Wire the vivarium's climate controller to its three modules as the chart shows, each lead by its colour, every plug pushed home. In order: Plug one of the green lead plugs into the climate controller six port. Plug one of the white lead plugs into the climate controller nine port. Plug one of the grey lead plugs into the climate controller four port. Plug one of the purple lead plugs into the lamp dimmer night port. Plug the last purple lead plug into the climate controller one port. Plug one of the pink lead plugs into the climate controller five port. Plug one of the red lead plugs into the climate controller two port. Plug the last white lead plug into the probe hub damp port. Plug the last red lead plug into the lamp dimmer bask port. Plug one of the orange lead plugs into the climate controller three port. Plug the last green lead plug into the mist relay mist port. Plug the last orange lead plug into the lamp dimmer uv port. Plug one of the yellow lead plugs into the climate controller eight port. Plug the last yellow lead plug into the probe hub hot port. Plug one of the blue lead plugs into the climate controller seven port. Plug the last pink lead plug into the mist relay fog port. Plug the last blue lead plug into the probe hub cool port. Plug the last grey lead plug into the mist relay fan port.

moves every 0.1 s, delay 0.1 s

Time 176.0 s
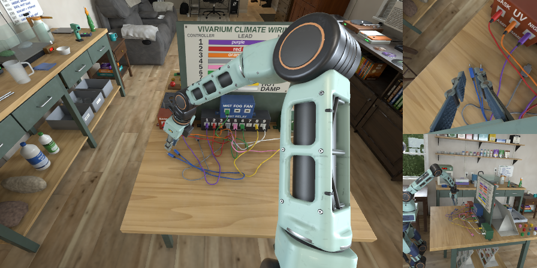C544 R467645385469593520554500584023e540529321

hold
R500509500
R500518500
R500524499
R500524499500501500500
R499518499
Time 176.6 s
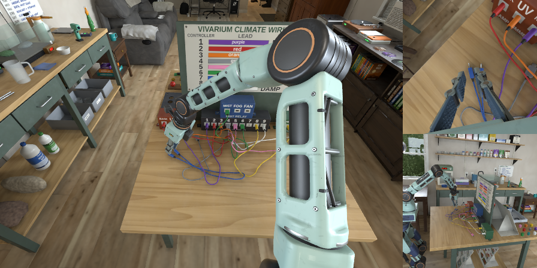C544 R467651384469593520554500584023e539532323

R499510499
R500504499
hold
hold
hold
hold
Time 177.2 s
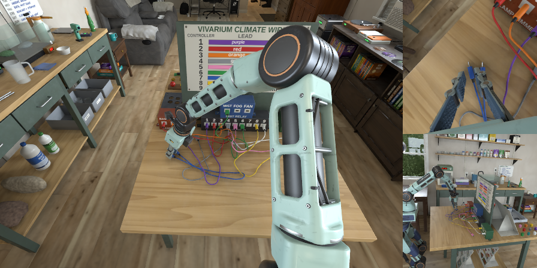C544 R466657384469593520555500584023e537534325

R500501500
R500503500
R500505500
R500506500
R500506500
R500506500
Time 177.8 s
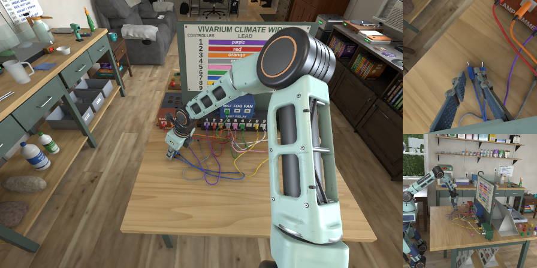C544 R466659384469593520555500583023e536535326

R500504500
hold
hold
R500501500500500500477
hold
hold
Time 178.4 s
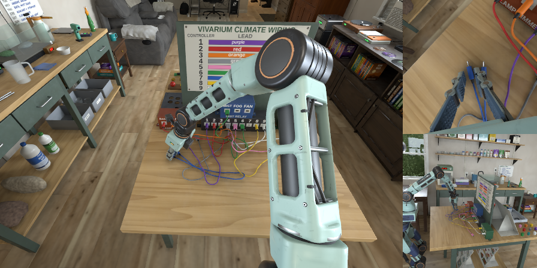C544 R466660384469593521555500584021e536535327

hold
hold
hold
hold
hold
R500489500
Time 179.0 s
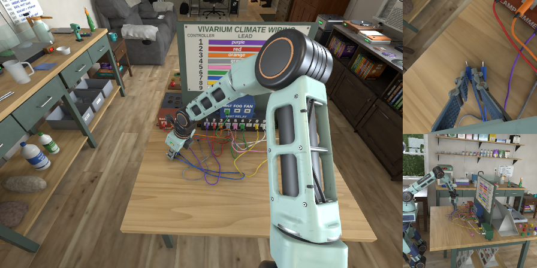C544 R466660384469593520555500584011e536535327

R501477497
R509469485e517480481
R518468471e522472472
R526470459e524466462
R531475452e524468457
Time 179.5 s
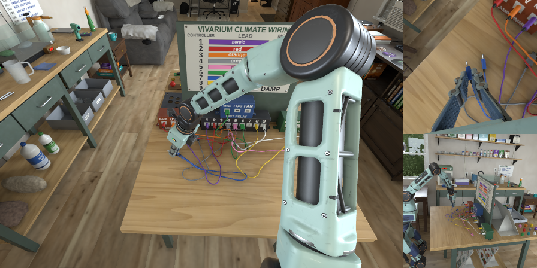C544 R472647375469593521555499583011e542526318

R536482449e526472454
R540486449e528476452
R542491454e527482454
R544494458e522484453
R546496466e518488456
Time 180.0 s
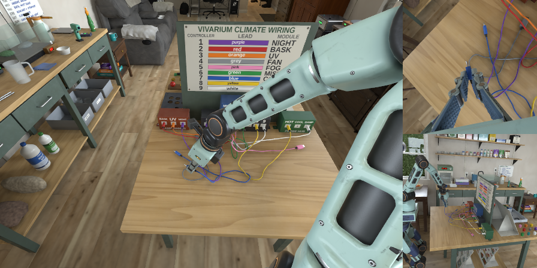C544 R493638350469593522555499583011e554511292

R548497473e517492459
R553498480e521497463
R558499489e529504468
R563500499e533509475
R565500512500502500500
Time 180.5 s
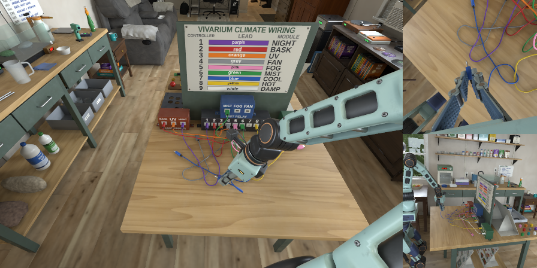C544 R522637339469593520555500584011e566508270

R559500525500507500500
R552500536499515499500
R545501546499521498500
R537500554500526498500
R527499559501529498500
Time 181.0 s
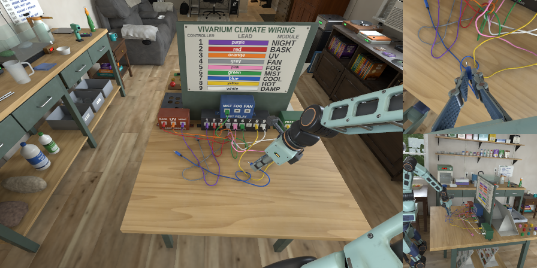C544 R550637356473593526573502568011e578514271

R517498563501531498500
R509499564501531499500
R503502565501529499500
R500506561501526498500
R499509557501522498500
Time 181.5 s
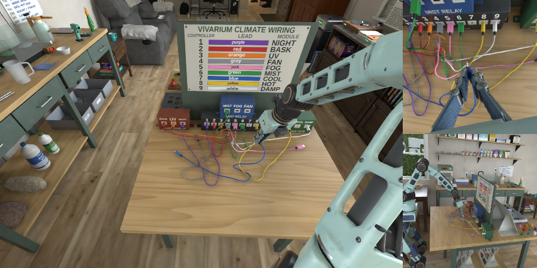C544 R556638389491593535598501521011e566516294

R498512549501517499500
R499515540501512499500
R499517531502507499500
R499518522
R500517514
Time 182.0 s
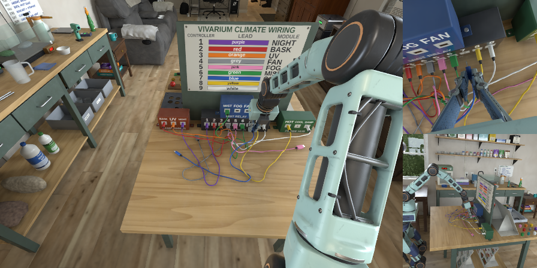C544 R555645410501593537600500498011e556526314

R500514508
R500508504
hold
hold
hold
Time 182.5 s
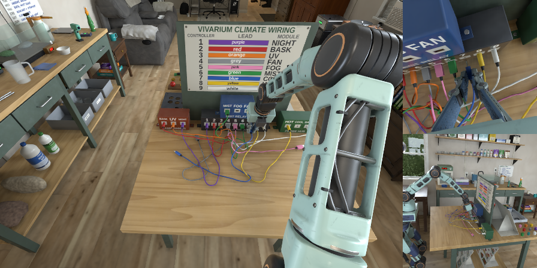C544 R555650414501593537600500498011e555531319

R500500501
R499500503
R499500505
R500499506
R501499506
R500500505
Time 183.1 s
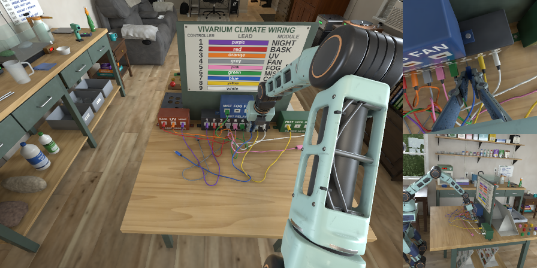C544 R555650416501593537600500498011e555531320

R499501505
R500500506
R500500506
R500500508
R500500508
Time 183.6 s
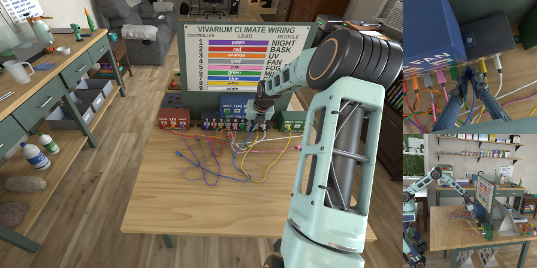C544 R555650418501593537600500498011e555533322

R500500509e504505503
R500500511
R501500512
R501500512
hold
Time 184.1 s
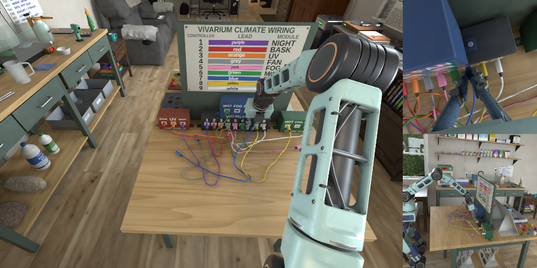C544 R555650420501594535600500498011e557535323

R501500508
R500500506
R500500504
R500499501
R500499499
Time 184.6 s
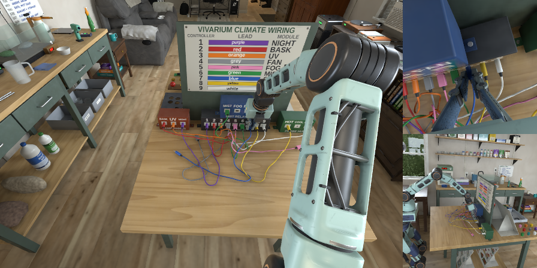C544 R555650420501593536600500497011e556535323

hold
hold
R500499500500500500510
R500499500500500500507
R500500499
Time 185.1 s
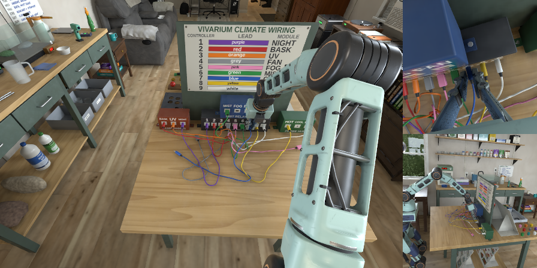C544 R555650420501593537600500497019e556534322

hold
R501497498
R500487494
R502476490500502500510
R507466487500510500500
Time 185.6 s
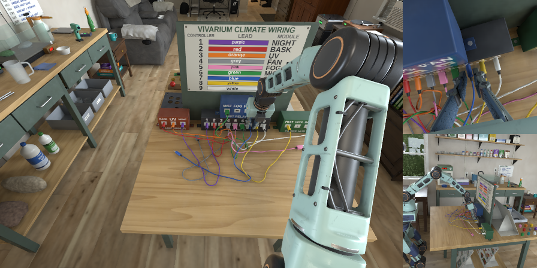C544 R555646417501593537600500497018e556532320

R516468486499519500500
R530482486499526500500
R542498485500531500500
R545505486500532499500
R542504487500533499500
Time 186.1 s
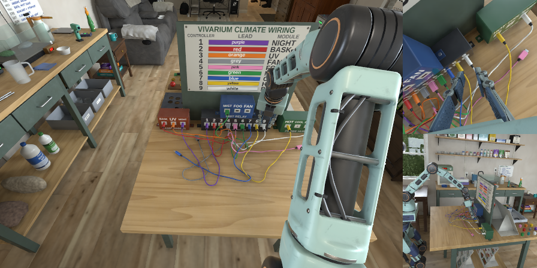C544 R570637410516593534590501456028e549524314

R540504488499533499500
R540505488499532499500
R542505488500531499500
R541505487500528499500
R540505488500524499500
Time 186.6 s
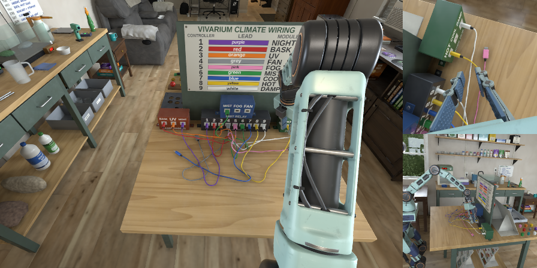C544 R593639403532593518549500413028e545528319

R534505490500518499500
R528506491500513500500
R521508493500508500500
R512510497e508506503
R504510499
